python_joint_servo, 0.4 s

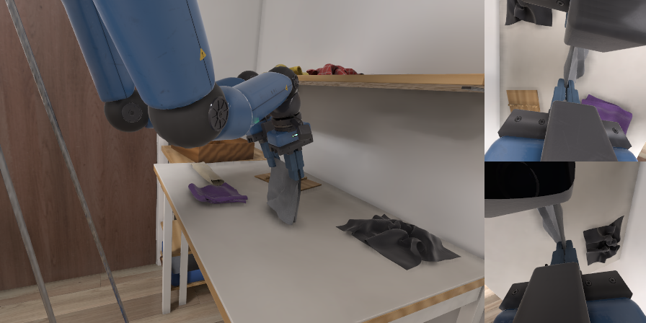R joints -37 25 81 -12 -89 -54, 555 86 141, 34 0 -94, 94 0 34, 6. L joints 5 10 101 18 -93 -94, 555 192 142, 31 -28 -91, -94 0 -33, 6. Torso joints 704. Base. Camera 134 -460 336, 43 87 -25, 90 -42 8
right.servo_j([-0.648, 0.430, 1.407, -0.210, -1.557, -0.946])
right.gripper.move(0.006)
left.servo_j([0.093, 0.167, 1.770, 0.309, -1.627, -1.647])
left.gripper.move(0.006)
torso.move(0.704)
base.move(0.000, 0.000, 0.000)

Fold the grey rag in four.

right.servo_j([-0.686, 0.350, 1.498, -0.244, -1.543, -0.913])
right.gripper.move(0.002)
left.servo_j([0.102, 0.080, 1.850, 0.323, -1.585, -1.665])
left.gripper.move(0.005)
